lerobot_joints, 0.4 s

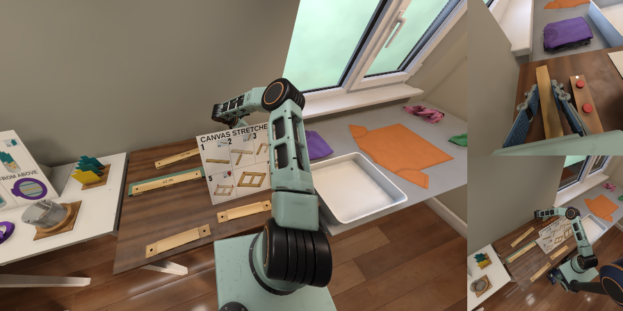R joints 17 67 43 80 -94 81 -48, 662 -109 26, 20 -71 -68, -97 -26 0, 29. Torso joints 364. Base. Camera -4 123 645, 63 -10 -77, -16 -99 0
{"j1.pos": 16.7, "j2.pos": 66.9, "j3.pos": 42.6, "j4.pos": 79.9, "j5.pos": -93.9, "j6.pos": 80.7, "j7.pos": -47.6, "grip.pos": 21, "t1.pos": 363.8, "forward.pos": 0.0, "left.pos": 0.0, "turn_left.pos": 0.0}

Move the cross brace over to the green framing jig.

{"j1.pos": 17.8, "j2.pos": 65.1, "j3.pos": 44.5, "j4.pos": 80.6, "j5.pos": -93.5, "j6.pos": 82.1, "j7.pos": -48.9, "grip.pos": 0, "t1.pos": 362.5, "forward.pos": -0.2, "left.pos": 0.2, "turn_left.pos": 0.0}
